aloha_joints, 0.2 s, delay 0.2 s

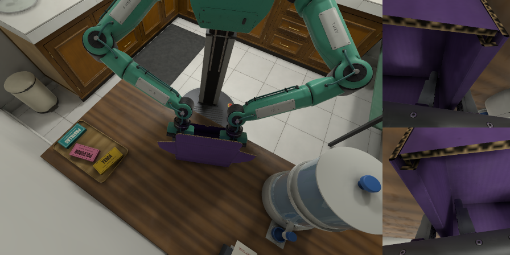R joints 72 31 -107 97 36 -67 84, 627 -139 37, 50 -9 -86, -1 99 -11, 27. L joints 74 25 -110 95 38 -68 88, 627 104 35, 50 10 -86, 1 99 12, 27. Torso joints 766. Base. Camera 910 -56 806, -46 -4 -89, -14 99 3
[1.295, 0.441, -1.926, 1.659, 0.671, -1.179, 1.537, 0.25, 1.250, 0.539, -1.861, 1.701, 0.630, -1.170, 1.466, 0.25, 0.766, 0.000, 0.000, 0.000]

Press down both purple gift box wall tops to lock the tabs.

[1.293, 0.442, -1.926, 1.657, 0.668, -1.177, 1.537, 0.25, 1.246, 0.537, -1.861, 1.696, 0.627, -1.167, 1.467, 0.25, 0.766, 0.000, 0.000, 0.000]
